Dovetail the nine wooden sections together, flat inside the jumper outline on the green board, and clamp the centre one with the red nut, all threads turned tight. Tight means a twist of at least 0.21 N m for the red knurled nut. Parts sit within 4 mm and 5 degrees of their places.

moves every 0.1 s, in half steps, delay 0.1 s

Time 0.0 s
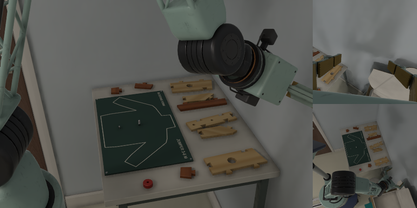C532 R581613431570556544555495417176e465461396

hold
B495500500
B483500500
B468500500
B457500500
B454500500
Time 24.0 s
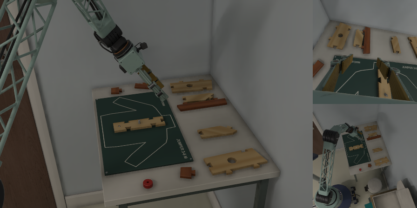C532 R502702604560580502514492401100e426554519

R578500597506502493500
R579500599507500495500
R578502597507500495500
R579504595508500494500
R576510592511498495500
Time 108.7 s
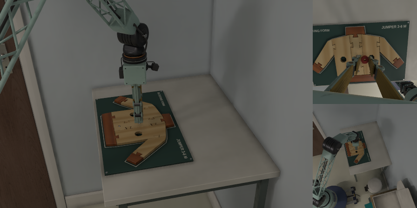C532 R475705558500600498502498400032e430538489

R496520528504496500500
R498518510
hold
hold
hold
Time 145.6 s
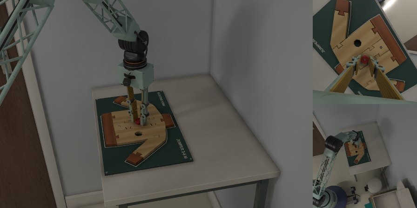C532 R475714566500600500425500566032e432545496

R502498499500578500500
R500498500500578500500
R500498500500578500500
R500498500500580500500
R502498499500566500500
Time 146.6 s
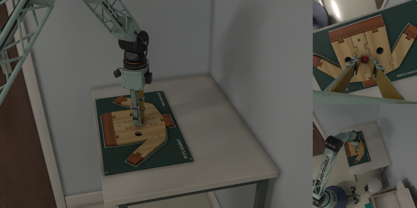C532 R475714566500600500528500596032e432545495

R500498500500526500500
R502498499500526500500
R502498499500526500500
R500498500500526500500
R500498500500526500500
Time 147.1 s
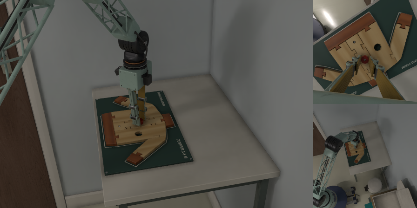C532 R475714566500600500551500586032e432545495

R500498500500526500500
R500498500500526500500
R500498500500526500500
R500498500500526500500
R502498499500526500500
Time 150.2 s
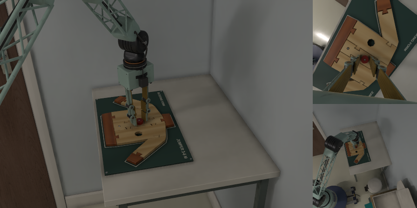C532 R475714566500600500576500565041e432545495

R500500500500422500500
R500500500500420500500
R500500500500422500500
R500500500500422500500
R500500500500422500500
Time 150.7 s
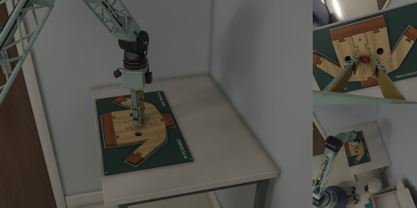C532 R475714566500600500504500600041e432545495

R500500500500420500500
R500500500499422498500
R500500500499422498500
R500500500500422500500
R500500500500422500500
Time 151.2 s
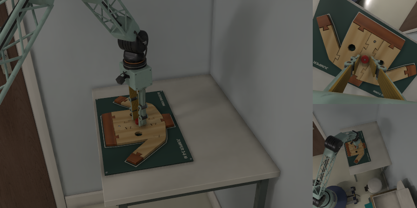C532 R475714566500600500440500580041e432545495

R500500500500422500500
R500500500500422500500
R500500500500422500500
R500500500500422500500
R500500500500422500500
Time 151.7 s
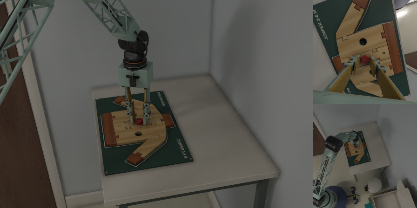C532 R475714566500600500400500510041e432545495

R500500500500422500500
R500500500500422500500
R500500500500422500500
R500500500500420500500
R500500500500420500500
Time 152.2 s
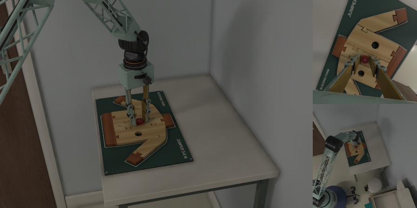C532 R475714566500600500417500445041e432545495

R500500500500422500500
R500500500500422500500
R500500500500422500500
R500500500500422500500
R500500500500434500500
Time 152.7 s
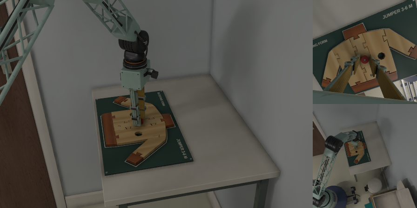C532 R475714566500600500478500403041e432545495

R500500500500454500484
R500500500500474500500
R500500500500488500500
hold
R499500498500498500500
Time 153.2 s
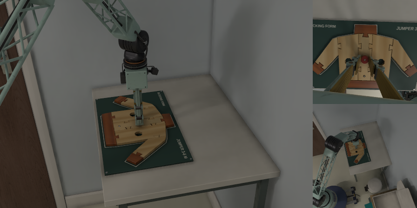C532 R475714566500600500509500400032e432545495

hold
R499500498500500500492
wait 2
R500500500500534500500
R500500500500568500500
R500500500500580500500
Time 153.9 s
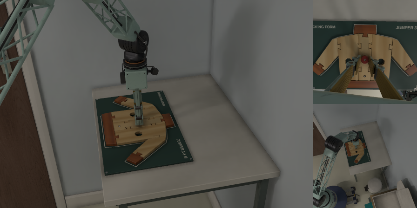C532 R475714566500600500492500400032e432545495

R500500500500578500500
R500500500500578500500
R500500500500578500500
R500500500500578500500
R500500500500580500500
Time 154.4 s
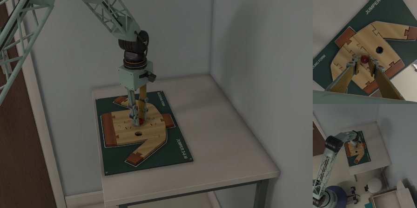C532 R475714566500600500431500427032e432545495

R500500500500580500500
R500500500500578500500
R500500500500578500500
R500500500500578500500
R500500500499578498500
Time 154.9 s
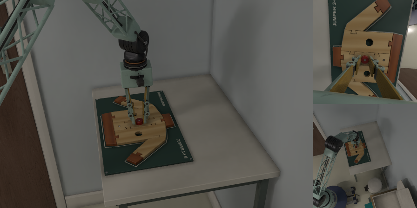C532 R475714566500600500400500495032e432545495

R500500500499578498500
R500500500500580500500
R500500500500578500500
R500500500500560500500
R502498499500540500500
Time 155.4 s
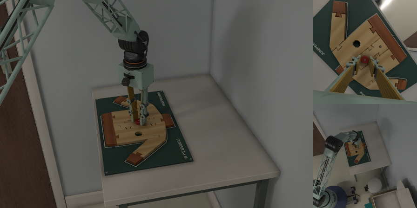C532 R475714566500600500423500564032e432545495

R502498499500528500500
R502498499500526500500
R500498500500526500500
R500498500500526500500
R502498499500526500500
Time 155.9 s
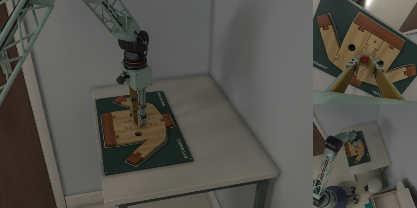C532 R475714566500600500447500585032e432545495

R502498499500526500500
R502498499500526500500
R502498499500526500500
R502498499500526500500
R502498499500526500500
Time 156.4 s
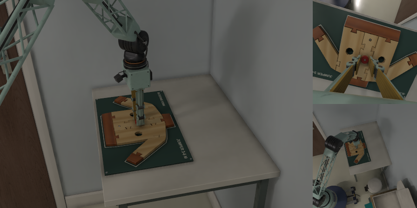C532 R475714566500600500470500595032e432545495

R502498499500526500500
R502498499500526500500
R502498499499526498500
R502498499499528498500
R502498499500544500500
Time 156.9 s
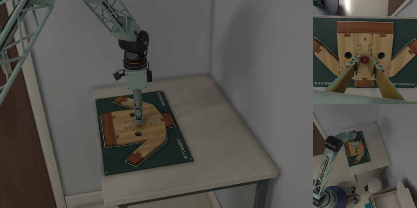C532 R475714566500600500495500600032e432545496

R502498499500566500500
R502498499500576500500
R502498499500578500500
R500500500500478500500
hold
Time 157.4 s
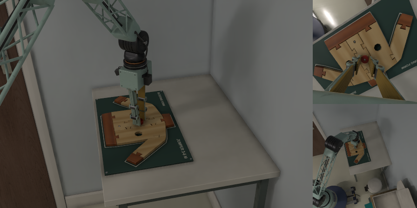C532 R475714566500600500551500586032e432545495

hold
hold
hold
R498500501500506500500
R498500501500516500500
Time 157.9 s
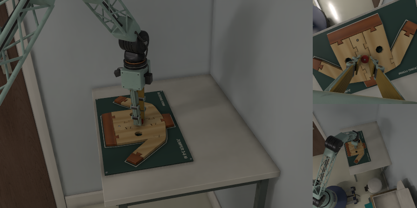C532 R475714566500600500530500595031e432545495

R498500501500520500500
R498500501500520500500
R498500501500514500500
hold
hold
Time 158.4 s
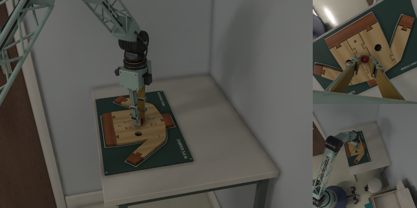C532 R475714566500600500542500591031e432545495

R498500501500510500500
R498500501500518500500
R498500501500522500500
R498500501500522500500
hold
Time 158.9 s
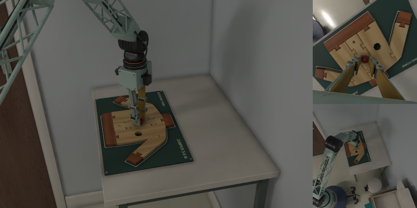C532 R475714566500600500551500586031e432545495

R498500501501506502500
hold
hold
R498500501500504500510
hold
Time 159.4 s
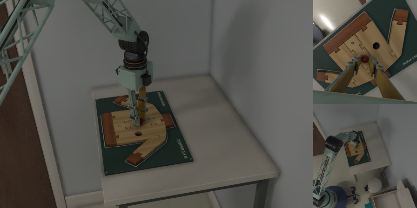C532 R475714566500600500555500584031e432545495

hold
hold
hold
hold
R502490499
R502478499500500500540
